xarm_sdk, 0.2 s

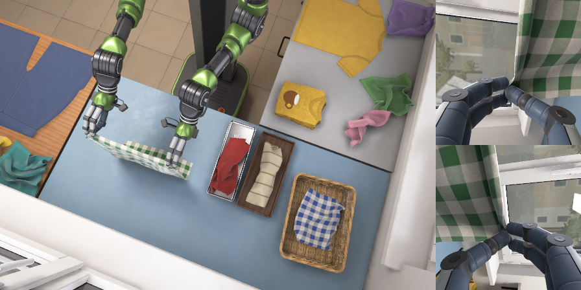R 685 -146 363, 99 0 -15, 15 0 99, 0, tips 0 -6 142, 12 6 144, -12 6 144. L 687 147 362, 99 0 -15, -15 0 -99, 0, tips 0 5 142, 12 -8 144, -12 -7 144. Base. Camera 782 332 1268, -22 -7 -97, -35 94 1
right.set_servo_cartesian([685.5, -145.5, 362.8, 98.9, 0.0, 89.8])
right.set_gripper_position(0)
right.move_thumb(0.0, -6.1, 142.2)
right.move_index(11.5, 6.2, 144.1)
right.move_middle(-11.5, 6.1, 144.1)
left.set_servo_cartesian([686.9, 146.7, 362.4, -98.9, 0.1, -90.2])
left.set_gripper_position(0)
left.move_thumb(0.0, 4.9, 141.5)
left.move_index(11.5, -8.1, 144.3)
left.move_middle(-11.5, -6.6, 144.0)
base.move(0.0, 0.0, 0.0)

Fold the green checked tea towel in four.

right.set_servo_cartesian([706.1, -145.7, 341.8, 99.1, 0.1, 89.8])
right.move_thumb(0.0, 6.5, 135.9)
right.move_index(11.5, -3.6, 139.8)
right.move_middle(-11.5, -4.7, 139.1)
left.set_servo_cartesian([707.5, 146.5, 342.4, -99.4, -0.1, -90.2])
left.move_thumb(0.0, -6.8, 135.6)
left.move_index(11.5, 2.8, 139.4)
left.move_middle(-11.5, 2.8, 140.1)
